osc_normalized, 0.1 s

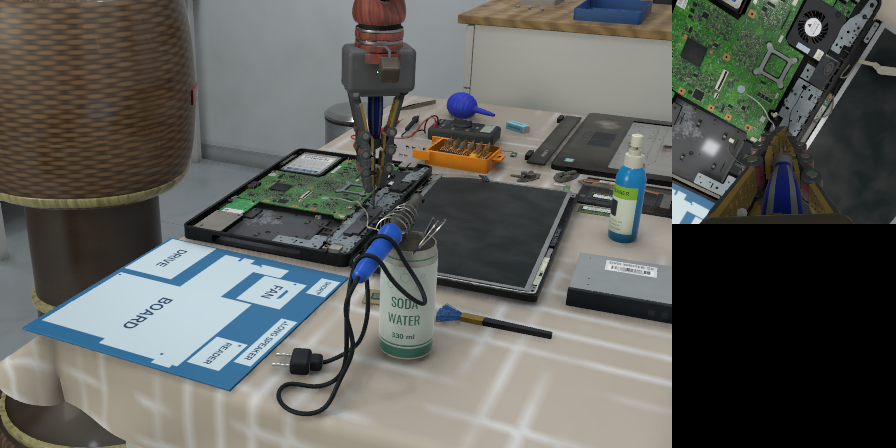R 497 -346 71, 0 0 -100, 99 14 0, 11. Base. Camera 416 -1443 457, 2 92 -39, 100 -2 1

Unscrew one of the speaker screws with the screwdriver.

[0.002, -0.001, -0.001, -0.007, 0.001, -0.305, 0.98, 0.000, 0.000, 0.000]
